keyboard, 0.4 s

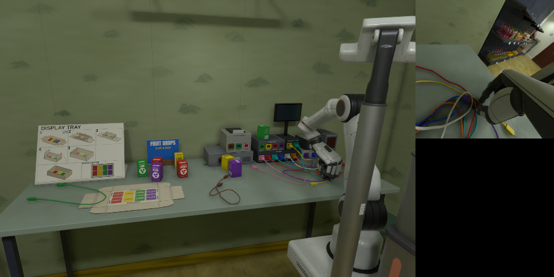R 633 551 1220, 1 99 11, 65 7 -75, 0, tips 29 54 176, 30 81 177, 9 62 106, -14 57 94, -31 56 84. Base. Camera 1391, 0 27 96, 100 -1 0

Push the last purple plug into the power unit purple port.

> d1 w2 k2 q2 l2
